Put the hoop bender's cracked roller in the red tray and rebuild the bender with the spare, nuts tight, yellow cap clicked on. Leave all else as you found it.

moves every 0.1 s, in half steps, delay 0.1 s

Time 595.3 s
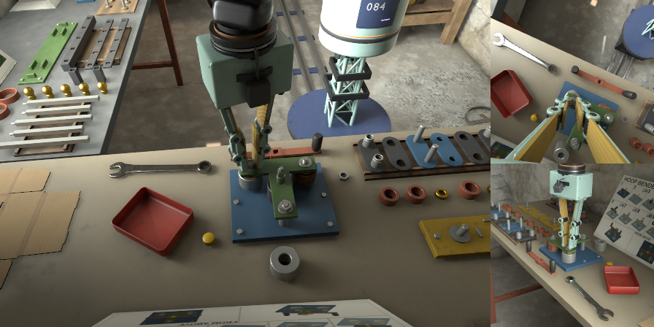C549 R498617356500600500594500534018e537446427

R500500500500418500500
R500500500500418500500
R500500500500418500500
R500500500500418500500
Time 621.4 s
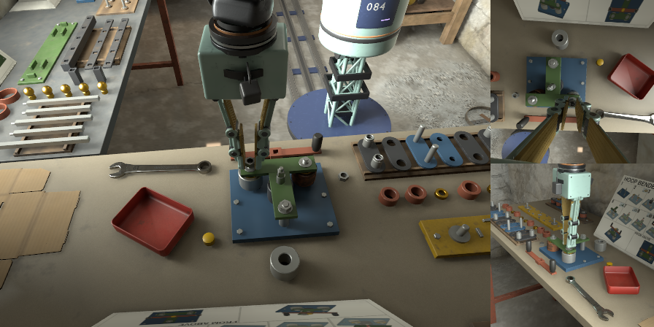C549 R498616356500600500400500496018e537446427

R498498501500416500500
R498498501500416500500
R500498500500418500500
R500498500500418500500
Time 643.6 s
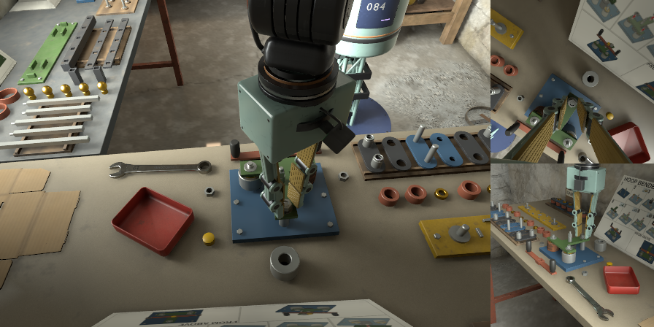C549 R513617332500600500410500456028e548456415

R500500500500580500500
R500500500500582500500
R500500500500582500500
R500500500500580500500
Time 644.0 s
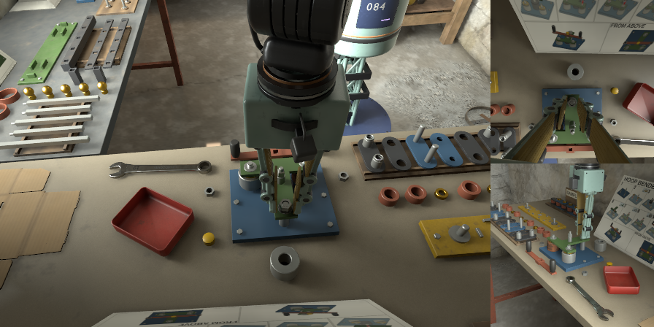C549 R513617332500600500401500516028e548456415

R500500500500580500500
R500500500500582500500
R500500500500582500500
R500500500500582500500
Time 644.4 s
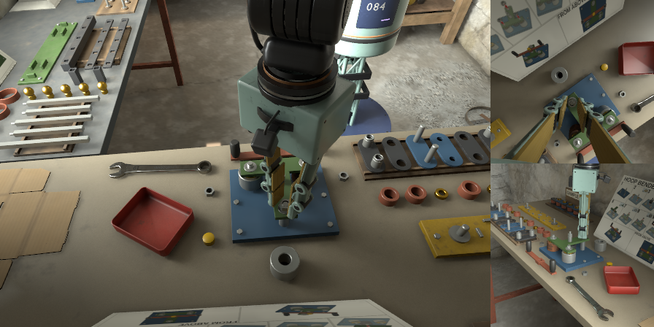C549 R513617332500600500429500570028e548456415

R500500500500582500500
R500500500500582500500
R500500500500582500500
R500500500500582500500
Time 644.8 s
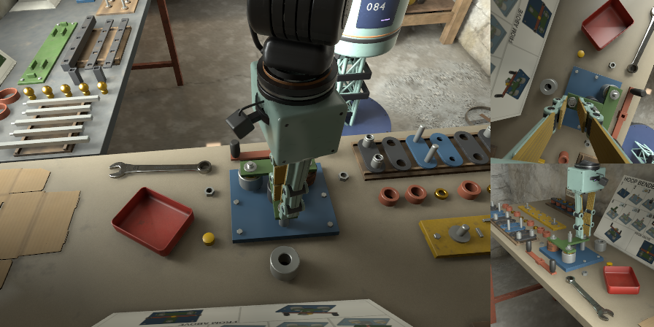C549 R513617332500600500482500598028e548456415

R500500500500582500500
R500500500500582500500
R500500500500582500500
R500500500500582500500
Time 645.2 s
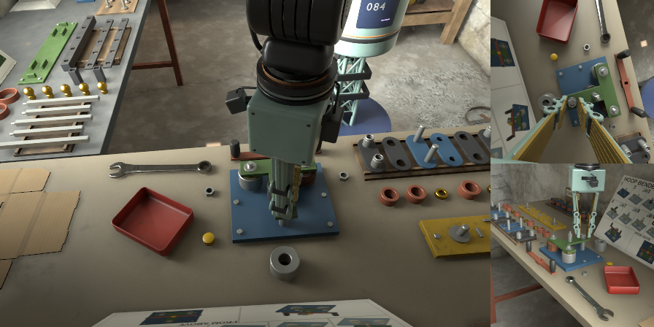C549 R513617332500600500550500587028e548457415

R500500500500580500500
R500500500500572500472
R500500500500544500500
R500500500500516500500
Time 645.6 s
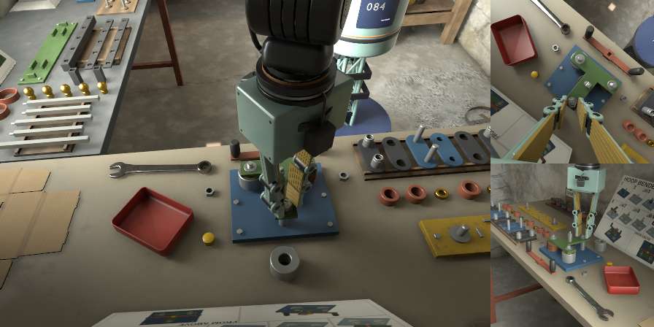C549 R513617332500600500586500551027e548457415

hold
hold
hold
hold
R500500500498466501500
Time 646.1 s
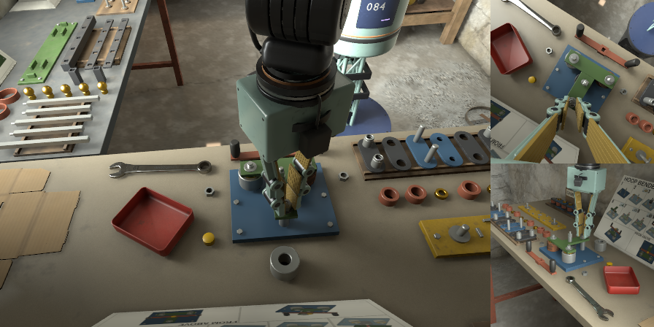C549 R513617332500600500589500545018e548457415

R500500500498432501500
R500500500500418500500
R500500500500418500500
R500500500500418500500
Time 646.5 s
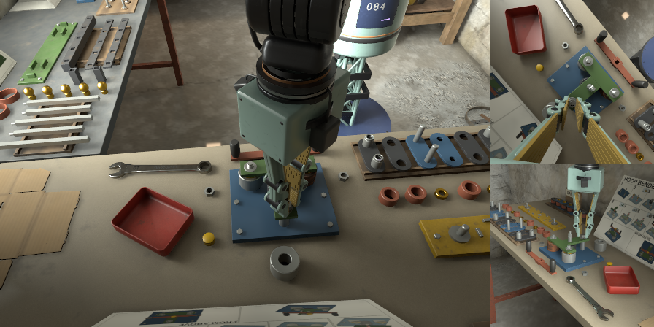C549 R513617332500600500559500581018e548456415

R500500500500418500500
R500500500501418502500
R500500500500418500500
R500500500500418500500
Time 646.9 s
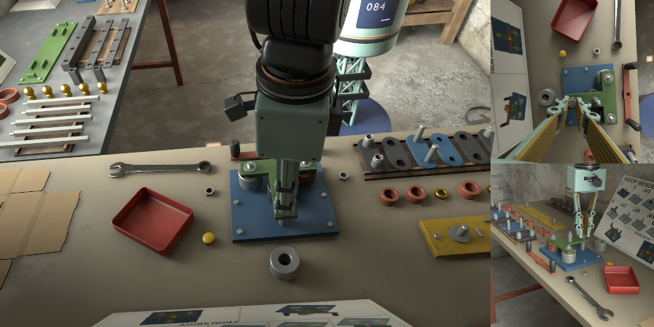C549 R513617332500600500508500600018e548456415

R500500500500418500500
R500500500500418500500
R500500500500418500500
R500500500500418500500
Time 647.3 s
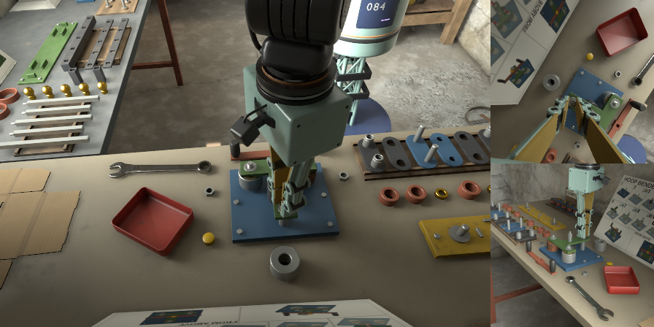C549 R513617332500600500443500582018e548456415

R500500500500418500500
R500500500498418501500
R500500500500418500500
R500500500500418500500
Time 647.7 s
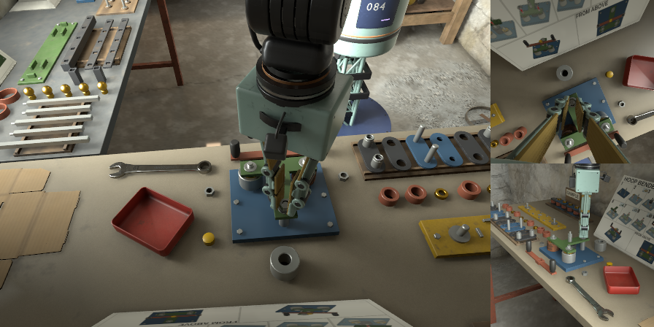C549 R513617332500600500409500541018e548456415

R500500500500420500500
R500500500500420500500
R500500500500418500500
R500500500498418501500
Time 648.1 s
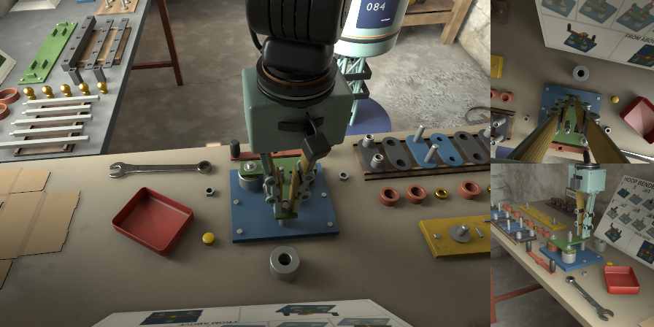C549 R513617332500600500402500481018e548456415

R500500500500418500500
R500500500500418500500
R500500500500418500500
R500500500500418500500
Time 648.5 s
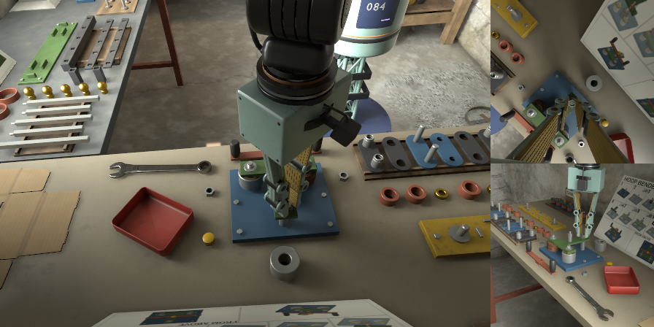C549 R513617332500600500431500427018e548456415

R500500500500418500500
R500500500500418500500
R500500500500418500500
R500500500500418500500
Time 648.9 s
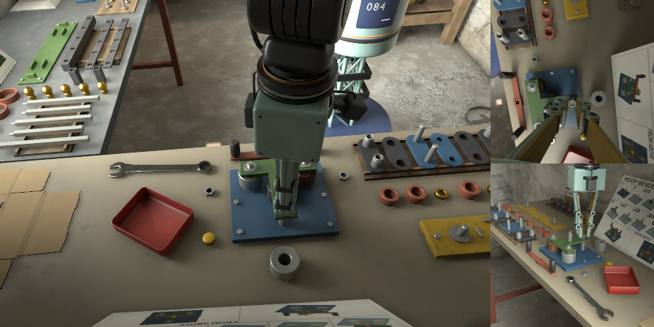C549 R513617332500600500486500401018e548456415

R500500500500418500500
R500500500500418500500
R500500500500418500500
R500500500500418500500
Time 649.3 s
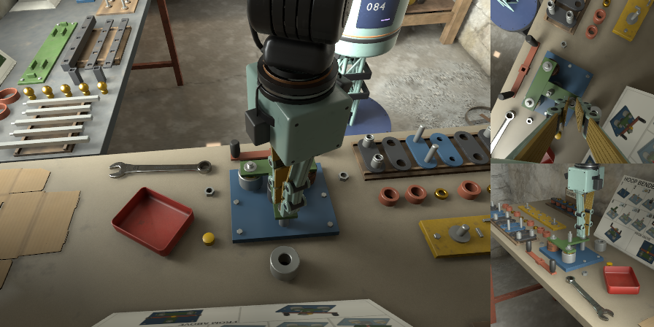C549 R513617332500600500546500411018e548456415

R500500500500428500510
R500500500500456500500
R500500500500484500500
hold
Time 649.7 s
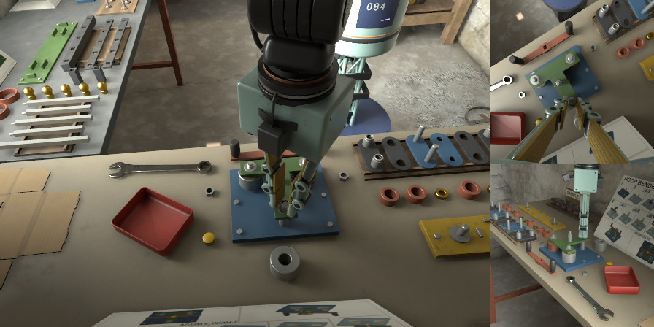C549 R513617332500600500583500444028e548456415

hold
hold
hold
R500500500500534500500
R500500500500568500500
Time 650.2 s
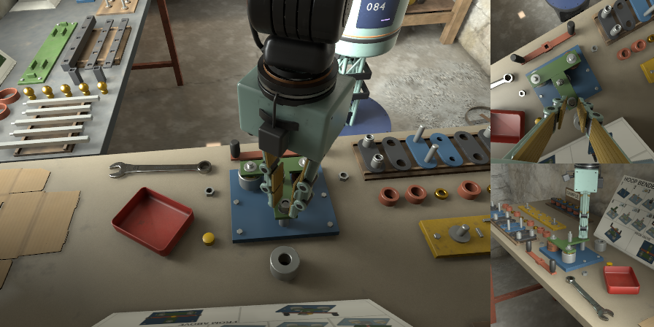C549 R513617332500600500584500445028e548456415

R500500500500582500500
R500500500500584500500
R500500500500584500500
R500500500500582500500
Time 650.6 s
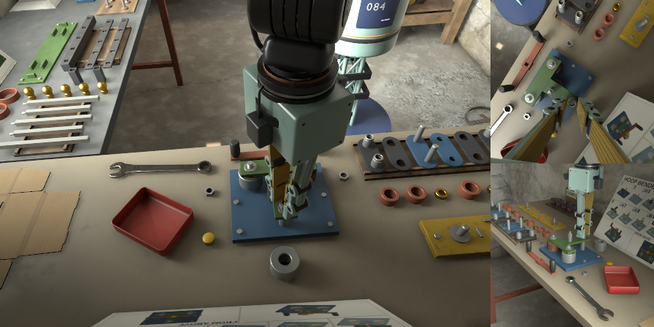C549 R513617332500600500542500409028e548456415

R500500500500580500500
R500500500500582500500
R500500500500582500500
R499500498500582500500
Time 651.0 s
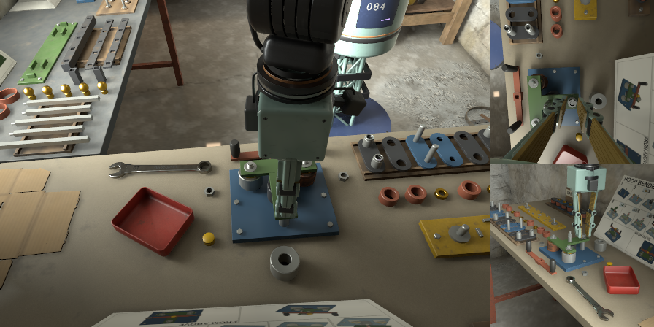C549 R513617332500600500481500402028e548456415

R499500498500582500500
R500500500500580500500
R501500502500582500500
R500498500500582500500
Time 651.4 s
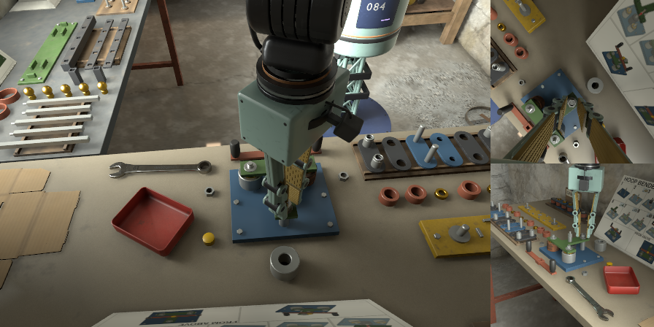C549 R513617331500600500428500431028e548456415

R500500500500582500500
R500500500500582500500
R500500500500582500500
R500500500500582500500
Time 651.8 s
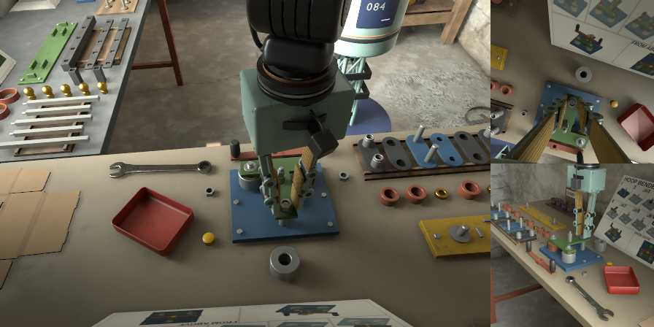C549 R513617332500600500401500485028e548456415

R500500500500580500500
R500500500500580500500
R500500500500582500500
R500500500500582500500
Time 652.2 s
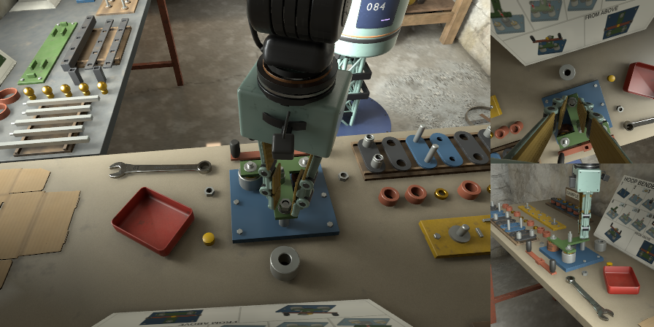C549 R513617332500600500411500545028e548456415

R500500500500582500500
R500500500500582500500
R499500498500582500500
R499500498500582500500
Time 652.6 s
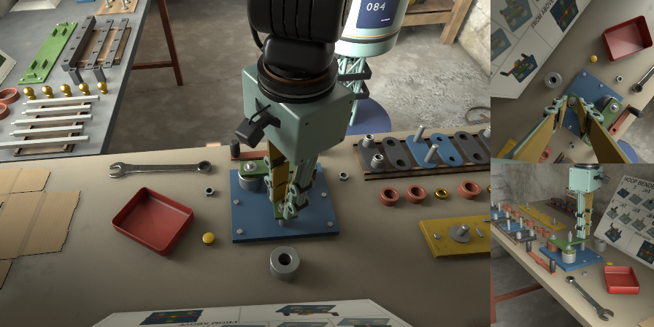C549 R513617332500600500453500588028e548456415

R500500500500582500500
R501500502500582500500
R500500500500580500500
R500500500500580500500
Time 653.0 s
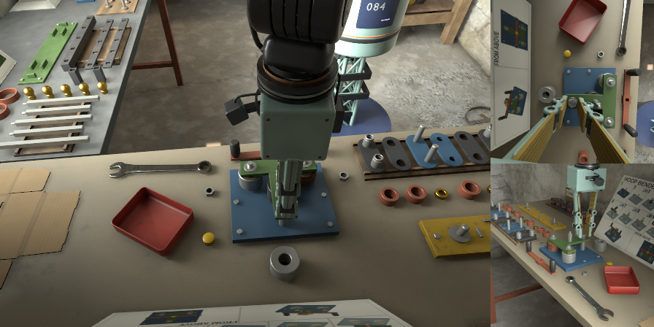C549 R513617332500600500521500598028e548456415

R500500500500582500500
R500500500500582500500
R500500500500582500500
R500500500500572500472
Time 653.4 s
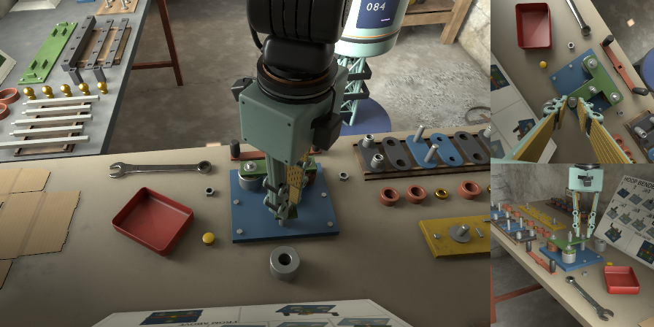C549 R513617331500600500574500568028e548456415

R500500500500542500500
R500500500500516500500
hold
hold
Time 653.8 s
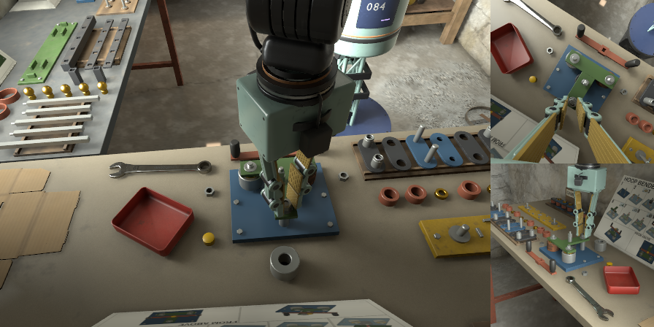C549 R513617332500600500589500545018e548456415

hold
hold
R500498500500466500500
R500498500500432500500
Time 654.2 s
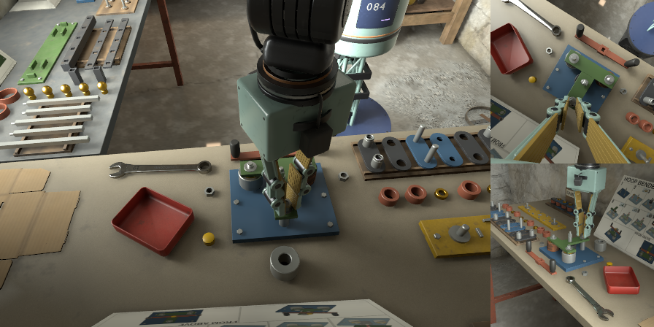C549 R513617332500600500589500545018e548456415

R500498500500418500500
R498498501500418500500
R498498501500418500500
R497498499500418500500
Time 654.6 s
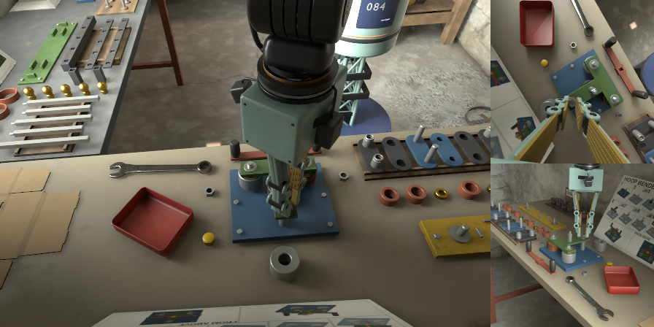C549 R513617332500600500545500589018e548456415

R499498498500418500500
R499498498500418500500
R499498498500418500500
R497498499500418500500
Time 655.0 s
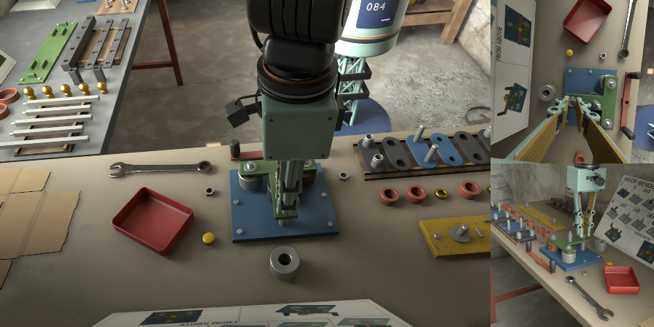C549 R513617332500600500485500599018e548456415

R497498499500418500500
R499498498500418500500
R499498498500420500500
R499498498500420500500
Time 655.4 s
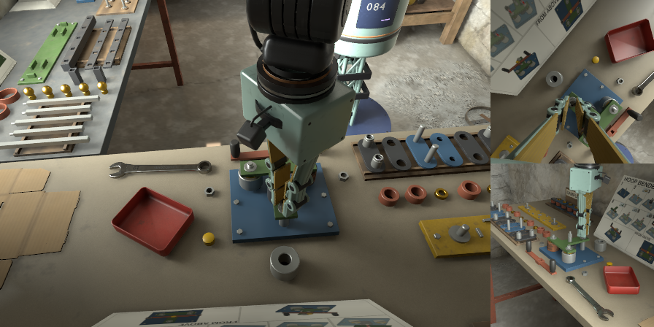C549 R513617332500600500436500577018e548456415

R499498498500418500500
R499498498500418500500
R499498498500418500500
R499498498500418500500
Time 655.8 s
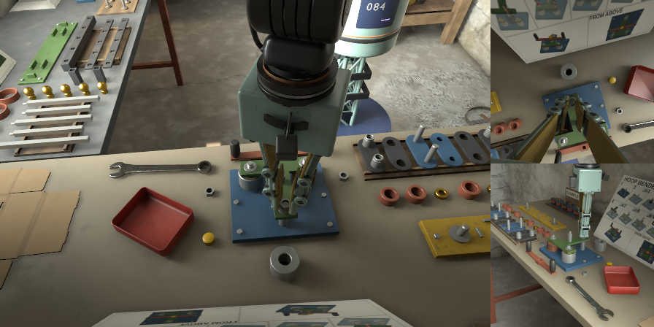C549 R513617332500600500404500526018e548456415

R499498498500418500500
R499498498500418500500
R499498498500418500500
R499498498500418500500
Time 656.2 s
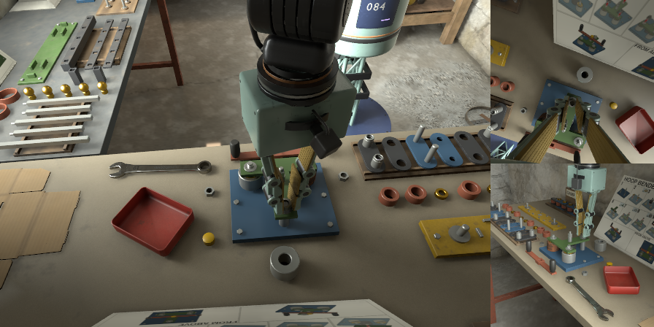C549 R513617332500600501406500466018e548456415

R499498498499420498500
R499498498499418498500
R499498498500418500500
R500498500498418501500
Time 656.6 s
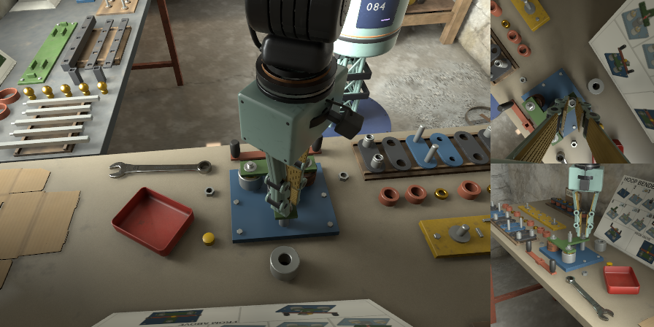C549 R513617332501600500450501414018e548456415

R500498500498418501500
R499498498500418500500
R499498498500418500500
R500498500500418500500
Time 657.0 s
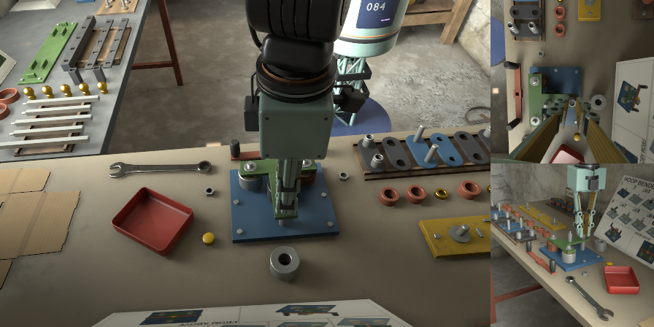C549 R513617332500600500501500400018e548456415

R500498500498418501500
R500498500498418501500
R500498500500418500500
R500498500500428500510
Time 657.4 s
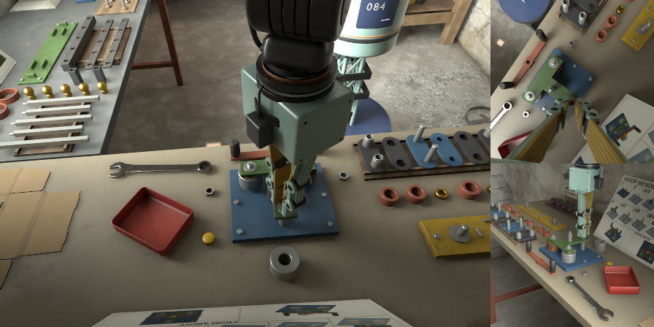C549 R513617332500600500565500424018e548456415

R500498500500456500500
R500498500500484500500
hold
hold
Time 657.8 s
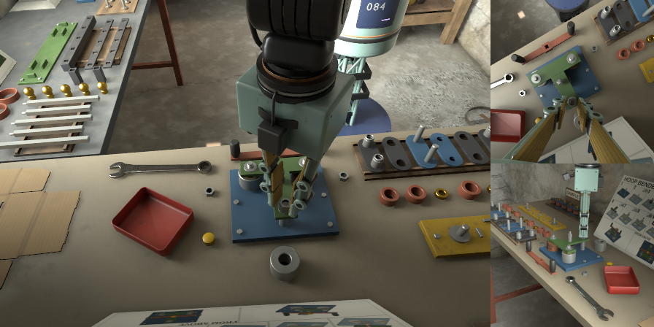C549 R513616331500600500584500445028e548456415

hold
hold
R500502500500534500500
R500502500500568500500
R500500500500582500500
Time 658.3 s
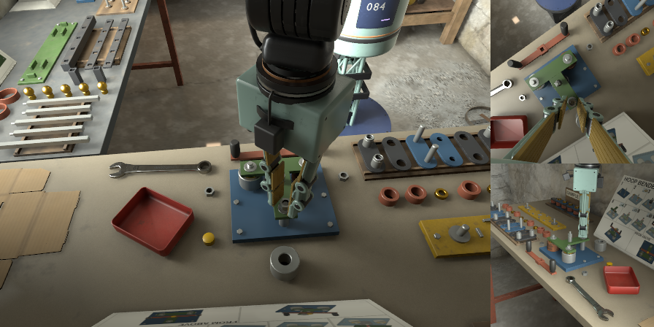C549 R513617332500600500573500432028e548456415

R500498500500584500500
R500500500500582500500
R500500500500582500500
R500500500500582500500
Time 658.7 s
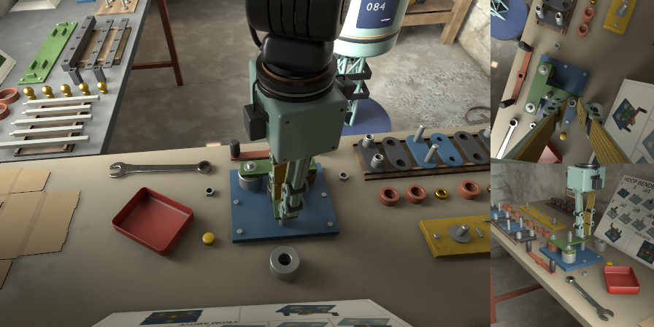C549 R513617332500600500520500402028e548456415

R500500500500582500500
R500500500500582500500
R500500500500580500500
R500500500500580500500
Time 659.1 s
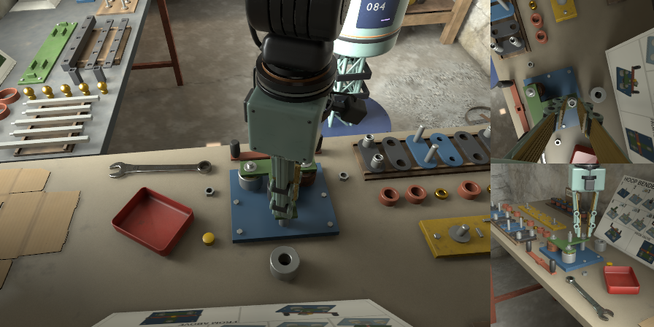C549 R513617332500600500459500409028e548456415

R500500500500582500500
R500500500500582500500
R500500500500582500500
R500500500500582500500
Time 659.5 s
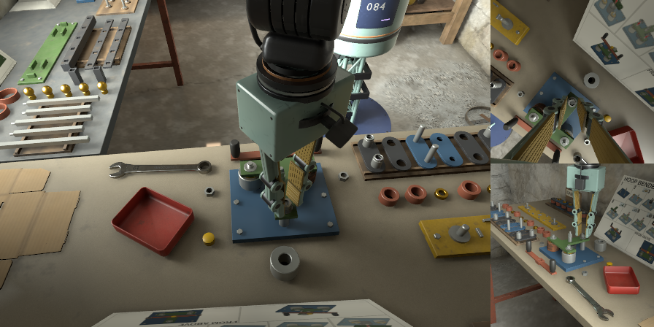C549 R513617332500600500414500449028e548456415

R500500500500582500500
R499500498500580500500
R499500498502580499500
R500500500502582499500
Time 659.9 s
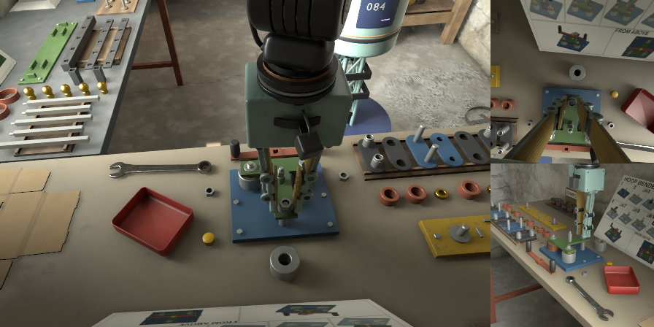C549 R513617331500600500401500516028e548456415

R501500502500582500500
R501502502500582500500
R500500500500582500500
R500500500500582500500
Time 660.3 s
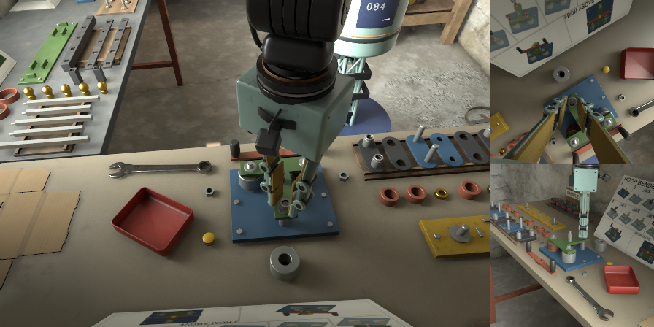C549 R513617332500600500429500570028e548456415

R502500499500582500500
R500500500500582500500
R500500500500580500500
R500500500500582500500
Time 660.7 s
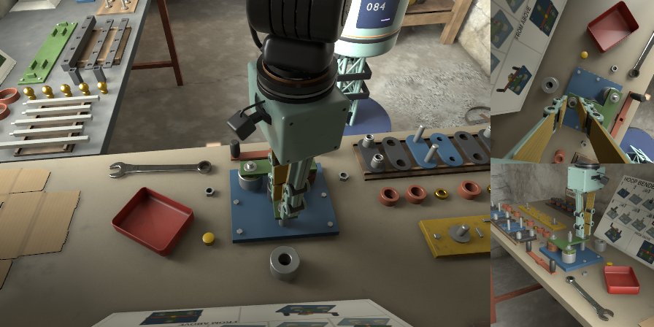C549 R513617332500600500475500597028e548456415

R500500500500582500500
R500502500500582500500
R500500500500582500500
R500500500500582500500
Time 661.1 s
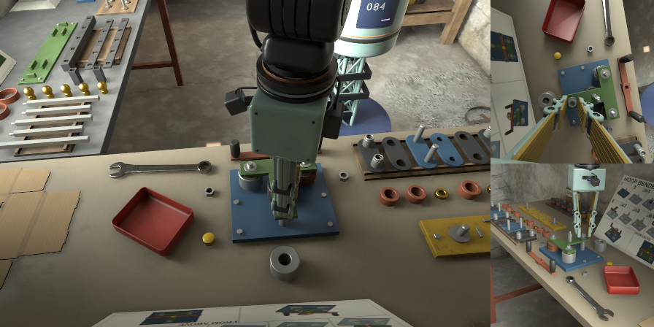C549 R513617331500600500543500590028e548456415

R500500500500580500500
R500500500500580500500
R500500500500572500472
R500500500500544500500
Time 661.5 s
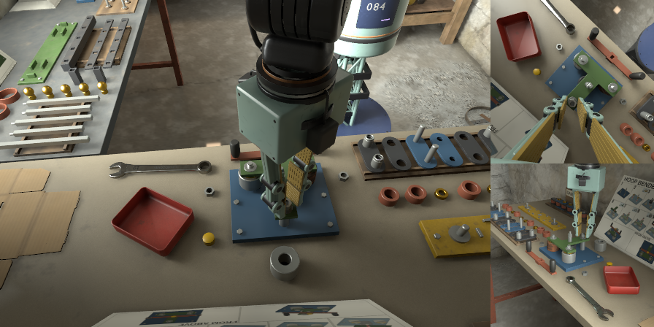C549 R513617331500600500586500551026e548456415

R500500500500516500500
R500500500
hold
R500500500500500500500
hold
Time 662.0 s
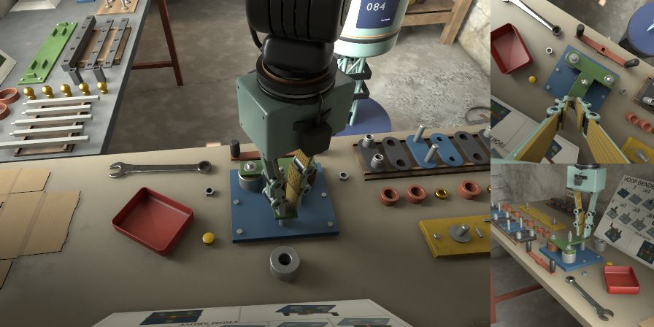C549 R513617332500600500589500545018e548456415

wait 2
R500500500500466500500
R500500500500432500500
R500500500500418500500
R500500500500418500500
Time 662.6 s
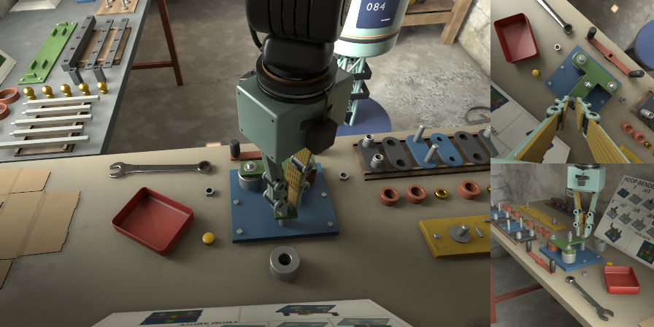C549 R513617332500600500576500565018e548456415

R500500500500418500500
R500500500500418500500
R500500500500418500500
R500500500500418500500
